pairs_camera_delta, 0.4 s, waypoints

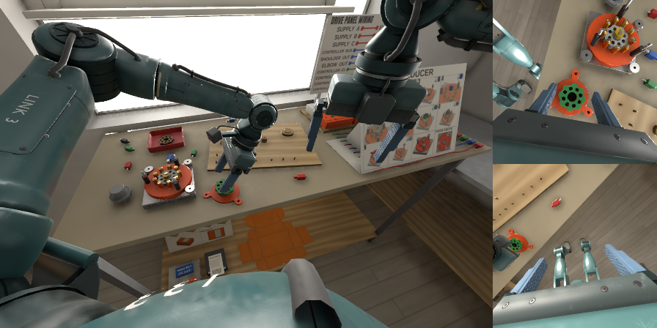R 181 -28 330, 0 73 68, 97 18 -19, 110. L -68 39 493, -48 73 49, -29 -66 69, 66. Base. Camera 425, 0 -73 -68

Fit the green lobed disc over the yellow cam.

R: position x=+0 y=+0 z=+0 | L: position x=+1 y=+17 z=+16 rotation rx=-0.3 ry=+0.2 rz=+0.3 grip=-1 | base forward=+0 left=+0 turn_left=+0.0
